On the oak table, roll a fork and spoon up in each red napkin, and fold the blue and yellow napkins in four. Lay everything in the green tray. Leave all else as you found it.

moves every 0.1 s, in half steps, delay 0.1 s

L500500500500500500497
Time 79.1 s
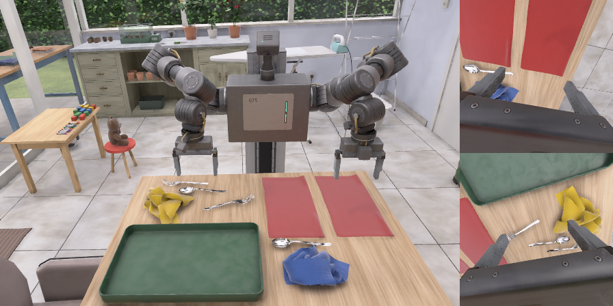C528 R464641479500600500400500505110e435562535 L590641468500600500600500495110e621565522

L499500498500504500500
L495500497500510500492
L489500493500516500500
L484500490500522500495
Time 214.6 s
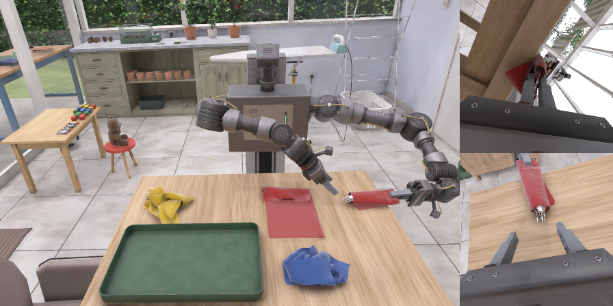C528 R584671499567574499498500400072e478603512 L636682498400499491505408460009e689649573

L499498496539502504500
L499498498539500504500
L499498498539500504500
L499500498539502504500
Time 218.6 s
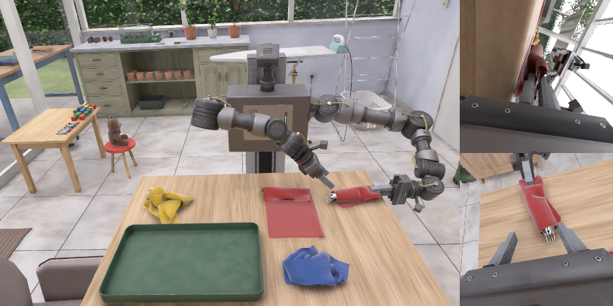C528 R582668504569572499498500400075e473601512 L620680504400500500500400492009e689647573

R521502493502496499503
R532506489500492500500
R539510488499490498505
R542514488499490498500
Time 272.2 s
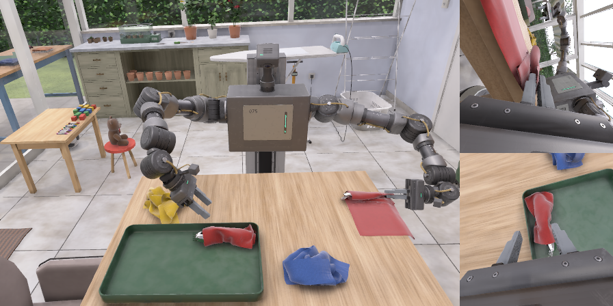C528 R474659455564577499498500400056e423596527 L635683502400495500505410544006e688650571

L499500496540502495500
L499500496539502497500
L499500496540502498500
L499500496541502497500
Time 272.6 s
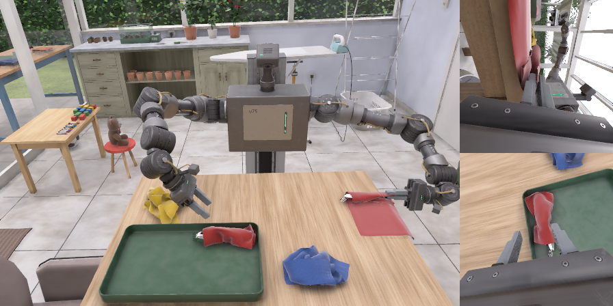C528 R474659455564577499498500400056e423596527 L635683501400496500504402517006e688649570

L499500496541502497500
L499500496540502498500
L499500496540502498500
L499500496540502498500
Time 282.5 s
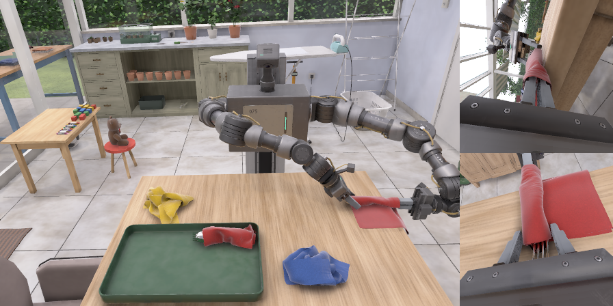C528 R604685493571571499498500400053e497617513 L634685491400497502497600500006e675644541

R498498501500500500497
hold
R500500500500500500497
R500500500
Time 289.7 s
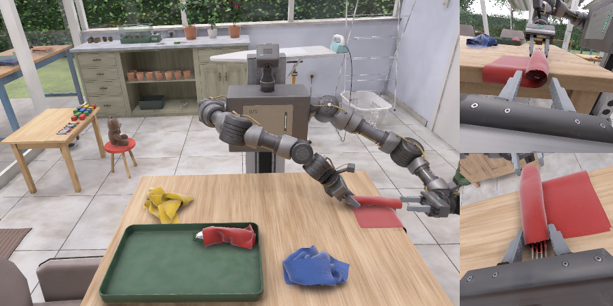C528 R604684493570571499498501400044e497617513 L646686490400496502501523597052e676670556

L500498500386496503500e500498500
L497500500392496504500e499502498
L496502501423498501500
L493504501459498500500
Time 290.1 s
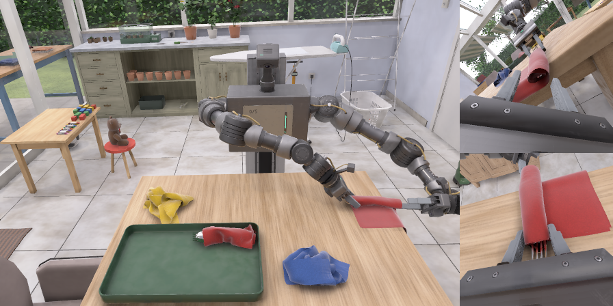C528 R604684493570571499498501400044e497617513 L646686490400496502498584554057e676670556

L487506500477498501500
L483506501480500501500
L477506501477500501500
L476504502476498502500
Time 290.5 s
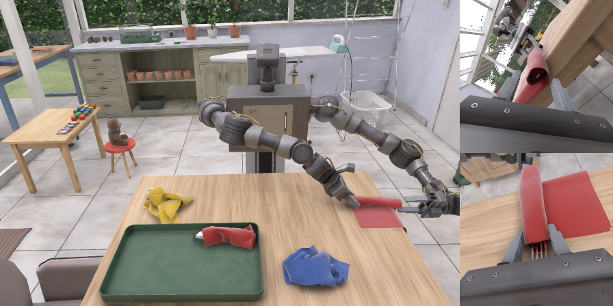C528 R604684493570571499498501400044e497617513 L644687490400497502497595532057e675672556

L473502502474498500500
L473500502474500500500
L473498499477500501500
L474500500480500501500
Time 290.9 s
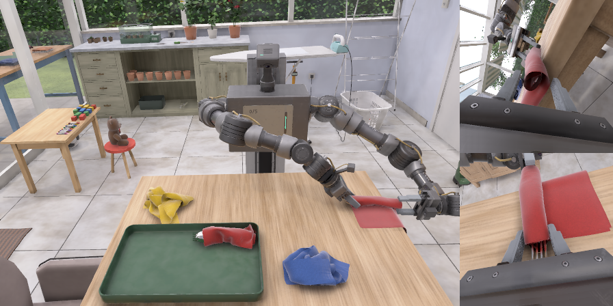C528 R604684493570571499498501400044e497617513 L639687491400497502497599515057e674673555

L480500501484500500500
L486498501490500500500
L493498501494500499500
hold
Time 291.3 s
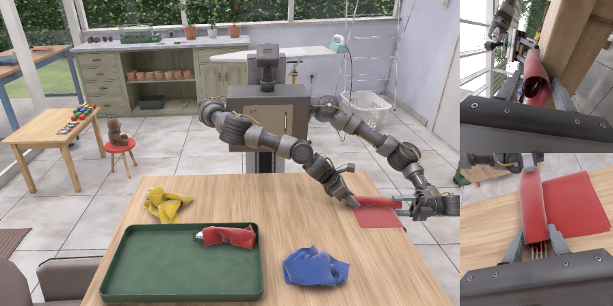C528 R604684493570571499498501400044e497617513 L635687491400497502497600504057e673674554

L500500500
hold
hold
L498500501500500500495
L498498501
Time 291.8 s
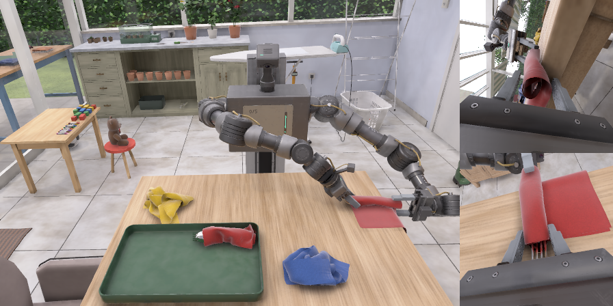C528 R604684493570571499498501400044e497617513 L635687491400497502497600503057e673674554

hold
L500496500500500500495
hold
L500498500500500500495
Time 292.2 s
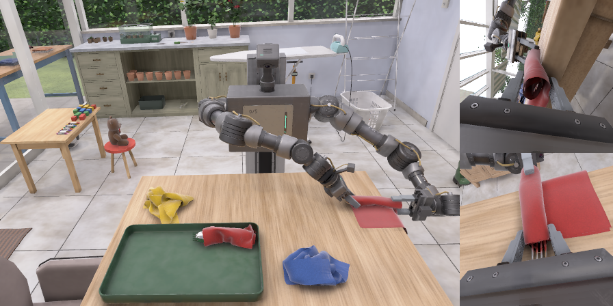C528 R604684493570571499498501400044e497617513 L635687491400497502497600503047e673674554

hold
L497500500500500500495
hold
L498500501500500500495
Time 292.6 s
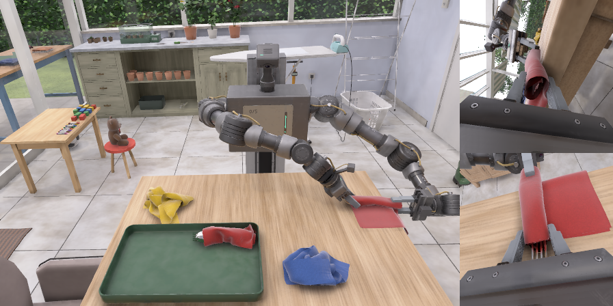C528 R604684493570571499498501400044e497617513 L634687491400497502497600503037e673674554

L500500500
L500500500500500500495
hold
L500500500500500500497
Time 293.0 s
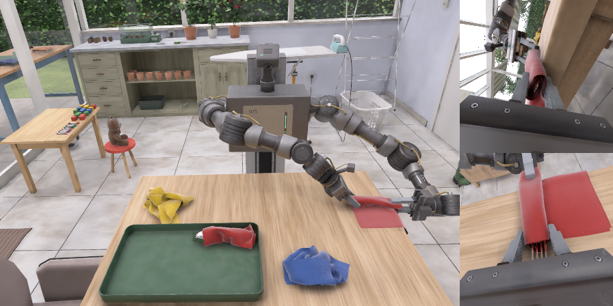C528 R604684493570571499498501400044e497617513 L634687491400497502497600503027e673674554

hold
hold
hold
L500498500500500500495
hold
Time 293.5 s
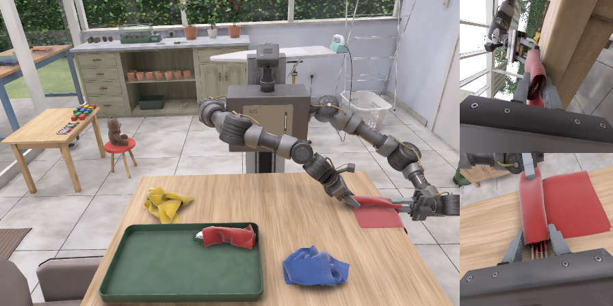C528 R604684493570571499498501400044e497617513 L634687491400497502497600503019e673674554

L498498501500500500495
hold
L500498500500500500497
hold
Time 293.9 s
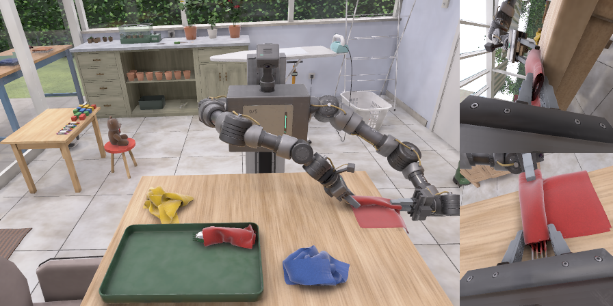C528 R604684493570571499498501400044e497617513 L634687491400497502497600503014e673674554

L500500500
hold
L498500501500500500497
hold
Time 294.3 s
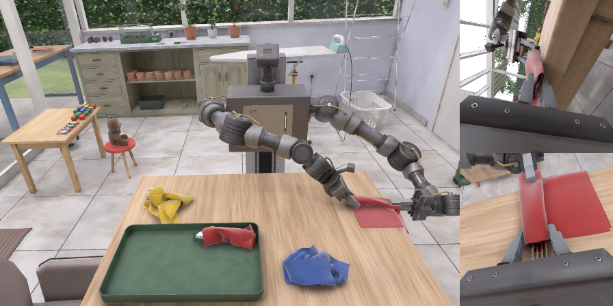C528 R604684493570571499498501400044e497617513 L634687491400497502497600503009e673674554

L500500500500500500497
hold
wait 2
R500500500500500500522
hold
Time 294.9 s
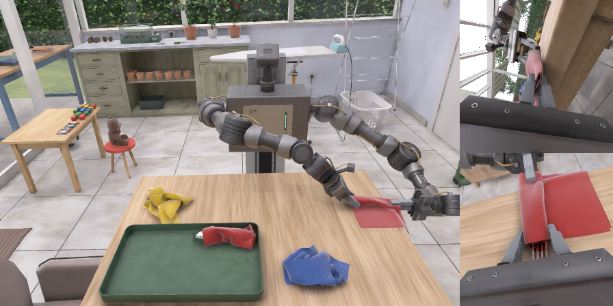C528 R604684493570571499498501400044e497617513 L634687491400496502496600503008e673674554

hold
R500500500
hold
hold
hold
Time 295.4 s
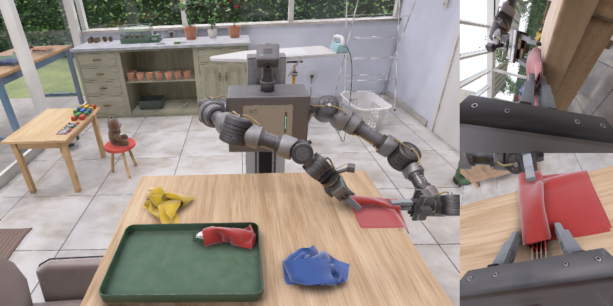C528 R604685493570571499498501400066e497617513 L634687491400496502496600503008e673674554

hold
R493492501
R486484501
R477474501
R473470502
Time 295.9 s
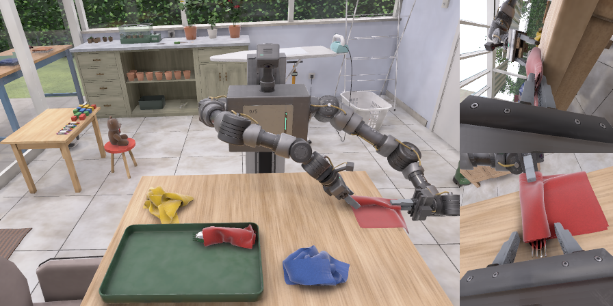C528 R602682493570571499498500400066e494615512 L634687491400496502496600503008e673674554

R467468501
R464468501
R462468501
R462470501
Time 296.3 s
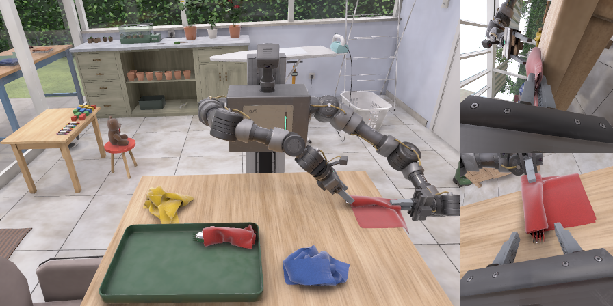C528 R596676493570571499498500400066e489612512 L634687491400496502496600503008e673674554

R463476499e463478499
R466480500e467478501
R473486499
R480490501
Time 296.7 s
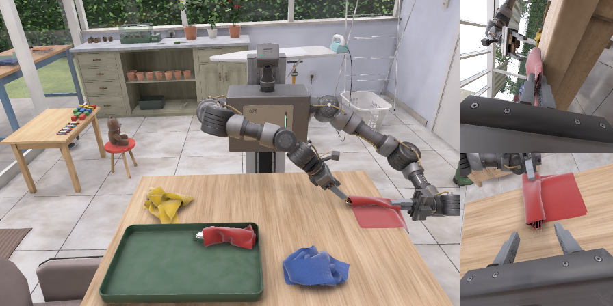C528 R589672493570571499498500400066e482607511 L634687491400496502496600503008e673674554

R490494500
hold
hold
R500500500
hold
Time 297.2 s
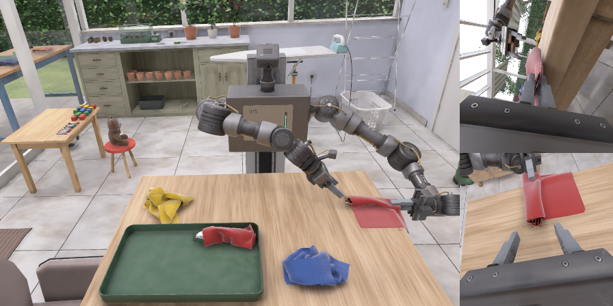C528 R587671493570571499498501400066e479606512 L634687491400496502496600503008e673674554

L499500498502500499500
L500500500507500499500e506490501
L500498500516502500500
L500496500526502500500
L499496498536502499500
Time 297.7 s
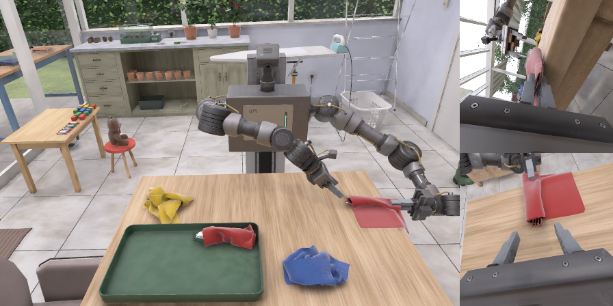C528 R587671493570571499498501400066e479606512 L635686491400496502496600508008e674673555

L499494498540500498500
L500494500541502500500
L500494500541502500500
L499496498541502500500
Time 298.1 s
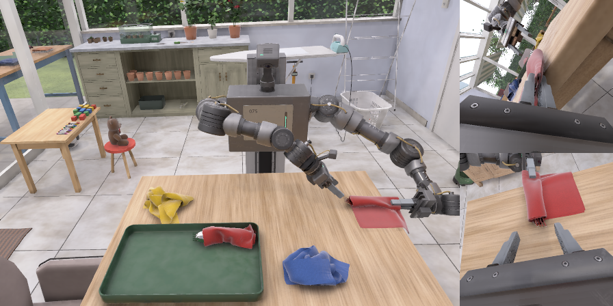C528 R587671493570571499498501400066e479606511 L634685490400496502497594533008e676670555

L500494497541502500500
L500494500541502500500
L500496500541502500500
L499496498541502500500
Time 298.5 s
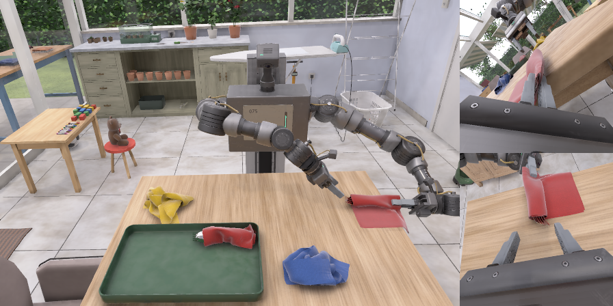C528 R587671493570571499498501400066e479606512 L635684490400495503497581558008e677668556

L499496498540502498500
L500496500540502498500
L500496500540502498500
L497496500543502498500
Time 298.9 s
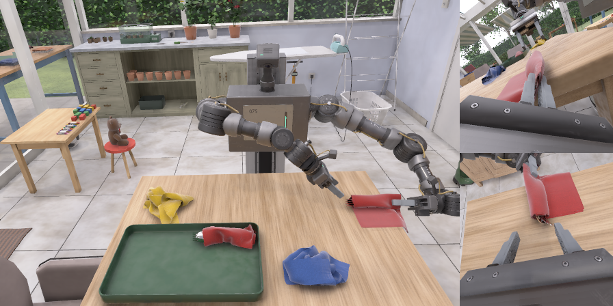C528 R587671493570571499498501400066e479606512 L635684490400495502499560580008e679664557

L499496498543502498500
L500496500540502498500
L500496500540502498500
L499496498541502497500
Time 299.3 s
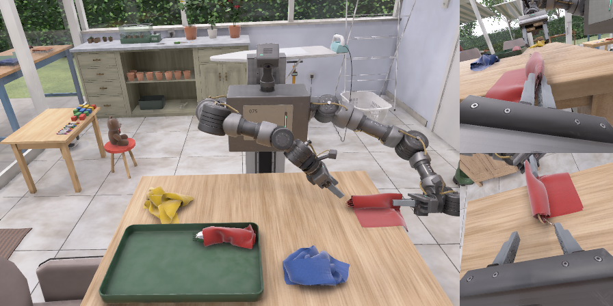C528 R587671493570571499498501400066e479606512 L635683490400495502500538592008e680662557

L499498498541502497500
L500498500541502500500
L498500501541502500500
L498500501540502498500
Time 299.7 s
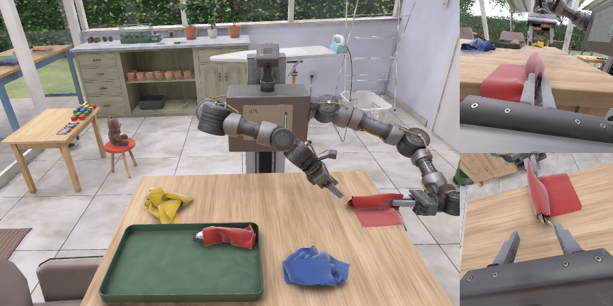C528 R587671493570571499498501400066e479606512 L635682489400495502501511599008e681659558

L500500500541502497500
L500500500541502497500
L500500500540502498500
L498500501540502498500
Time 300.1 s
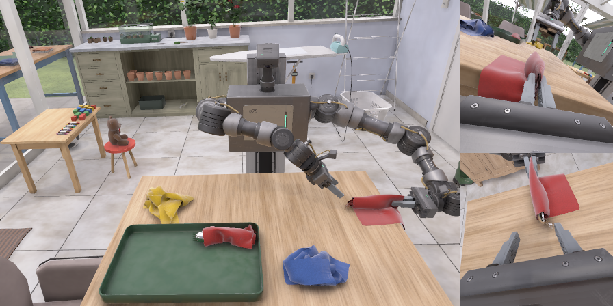C528 R587671493570571499498501400066e479606512 L635682489400495502503482598008e682657559

L498500501541502497500
L500500500541502497500
L500500500543502498500
L500500500541502500500
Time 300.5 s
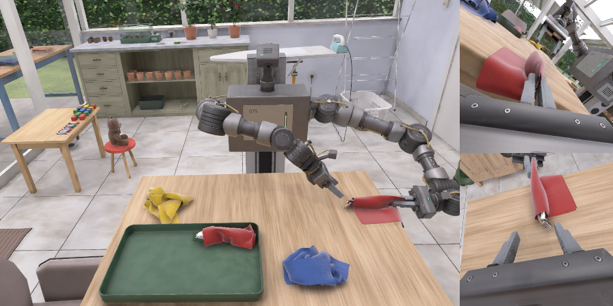C528 R587671493570571499498501400066e479606512 L634682489400496502503456590008e683655559

L498500501540500498500
L498500501541500497500
L500500500541502497500
L500500500540502498500
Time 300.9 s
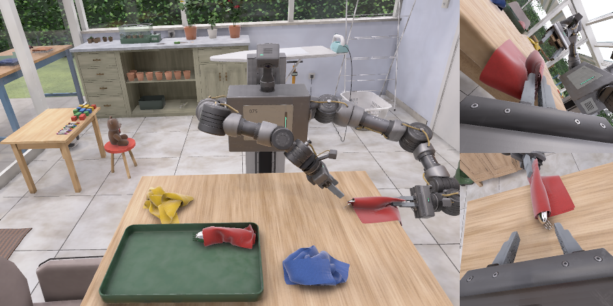C528 R587671493570571499498501400066e479606512 L634682489400496501504432574008e683654560

L500500500540502498500
L500500500540502498500
L500500500540502498500
L498500501541502497500
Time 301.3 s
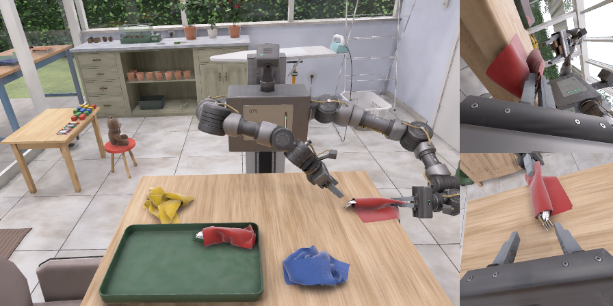C528 R587671493570571499498501400066e479606512 L635682489400496501504415552007e683653559

L498500501541502497500
L498498501540502498500
L500500500540500498500
L500500500540500498500
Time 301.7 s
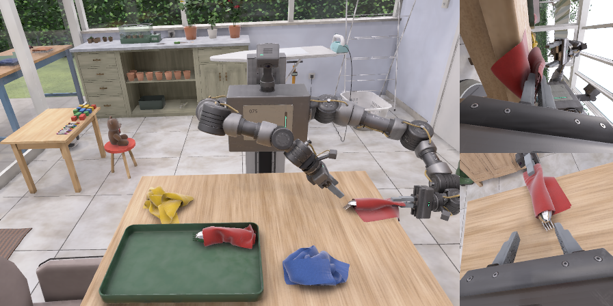C528 R587671493570571499498501400066e479606512 L634682489400496501504404526007e684652559

L500500500534502498500
L498500501524502498500
L500500500514502499500
hold
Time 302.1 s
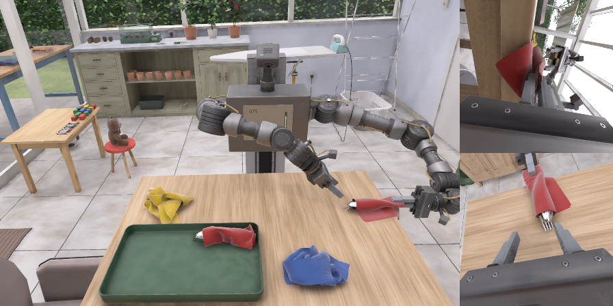C528 R587671493570571499498501400066e479606512 L635682489400497501503400503007e684651559

hold
L498500501
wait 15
L497498503504500499500
R498500501 L495496504509500498500
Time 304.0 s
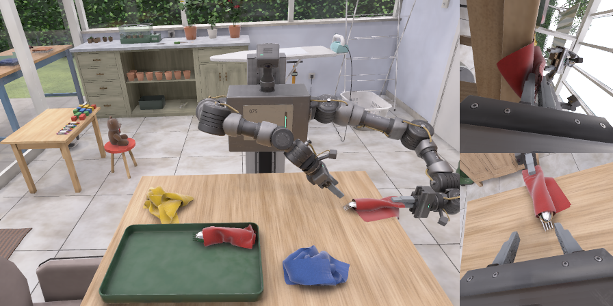C528 R587671493570571499498501400066e479606512 L635683489400497502503400500008e684651559

R498498504500498500500 L494492508513500497500
R498498507 L490492510516500497500
R498496507499496498500 L487492513517500499500
R498498507 L486492511518502500500
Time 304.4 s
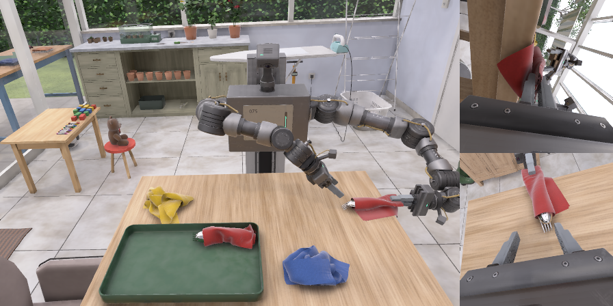C528 R587671494570571500499501400066e479606512 L633682491400497501502400492007e685650560

R498498504500498500500 L485494513520502499500
R497498505500498500500 L483496511520502499500
R498498507500496500500 L482496512520500499500
R498498507 L480498514518500500500
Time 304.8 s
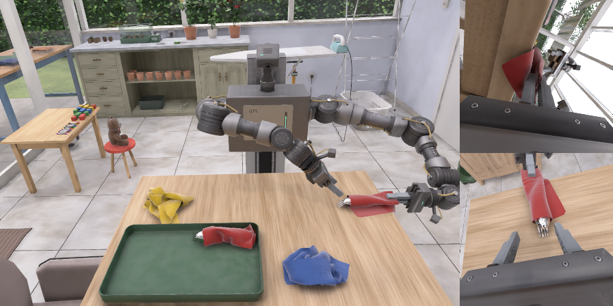C528 R587670495571571501501500400066e478606511 L630681493400498502502402480007e685649562

R498498507 L479496512518500500500
R498498507500498500500 L477498513518500500500
R498498507500496500500 L475498513518500500500
R497498505 L475498513518500500500
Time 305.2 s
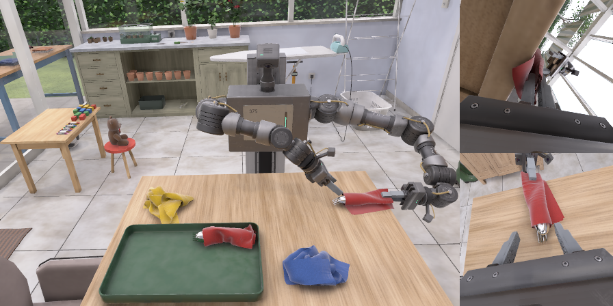C528 R587670496571571502503500400066e478605511 L626680495400497501502406467007e686649565

R498498504500498500500 L473498512518502500500
R498498504500498500500 L472498513518502500500e501512507
R498498504 L475500510516500500500e500512510
L481500508513500500500e501508507
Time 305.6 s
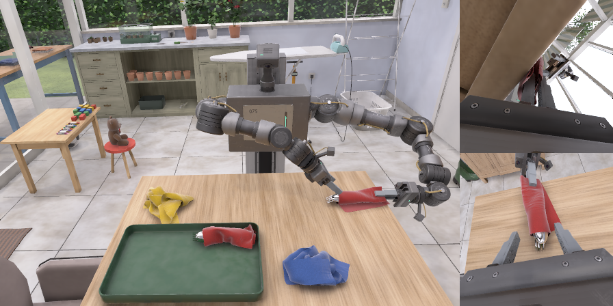C528 R586670497571571503505500400066e478605512 L621680498400497502502411455007e687651567

Le500504503
hold
R500500500 L498500501
hold
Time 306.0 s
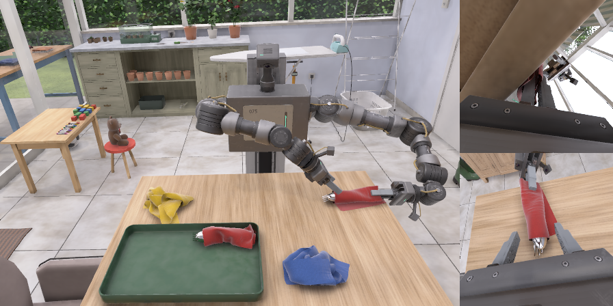C528 R586670497571571504505500400066e477605512 L619680499400497501502413450007e687652568

hold
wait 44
R508502501
R518506503
R529512504500502500500
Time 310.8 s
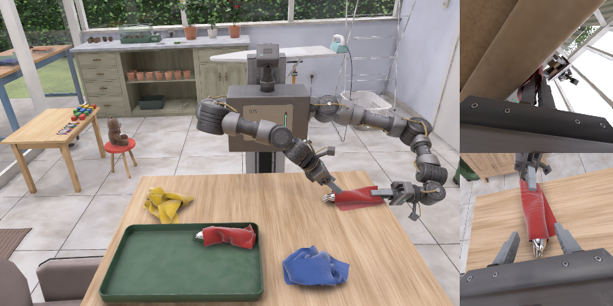C528 R587670498571571504505500400066e478605512 L619680499400497501502413450007e687652568

R534516503
R537520503500504500500
R537524503
R538526502500504500500e539516504
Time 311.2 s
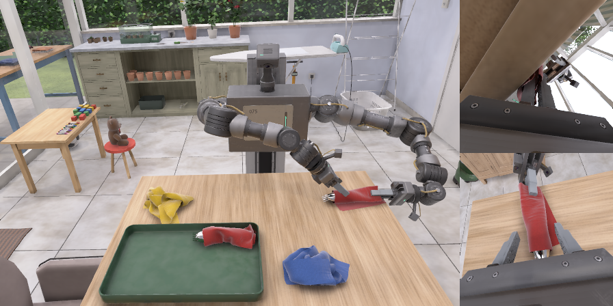C528 R594673498571571503503500400066e484608512 L619680499400497501502413450007e687652568

R537528501500502500497e541514505
R534528500e537520503
R531532500500500500496e534526503
R527530501
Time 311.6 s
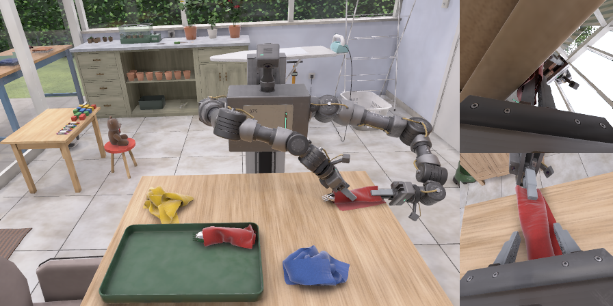C528 R601679499570571502502501400062e492612513 L619680499400497501502413450007e687652568

R523526499
R517518499
R511516501
R506510501
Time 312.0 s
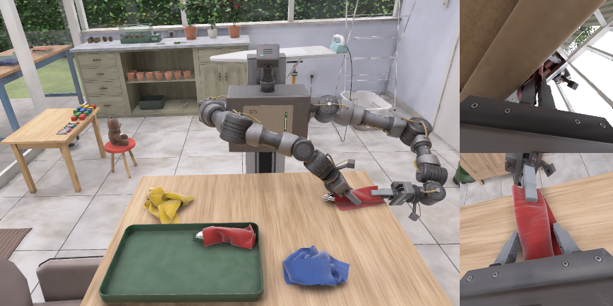C528 R606684498570571502502501400062e497616513 L619680499400497501502413450007e687652568

hold
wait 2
R498498501500500500497
R498498501500500500496
hold
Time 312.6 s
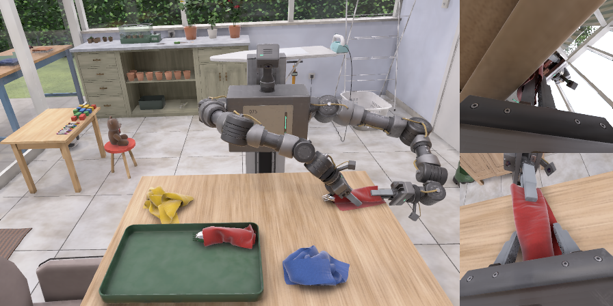C528 R606685499570571502502501400062e498617513 L619680499400497501502413450007e687652568

R499500498500500500497
hold
R500500500500500500497
hold
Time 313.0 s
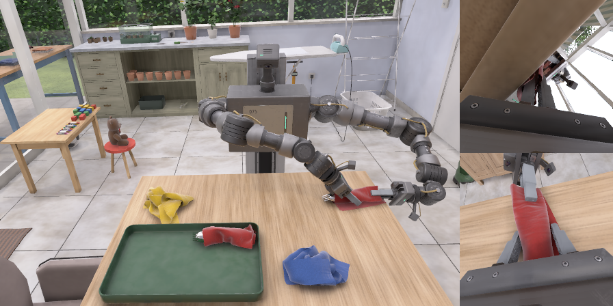C528 R606685498570571502502501400055e498617513 L619680499400497501502413450007e687652568

R498498501500500500497
hold
R500500500499500498497
R500500500
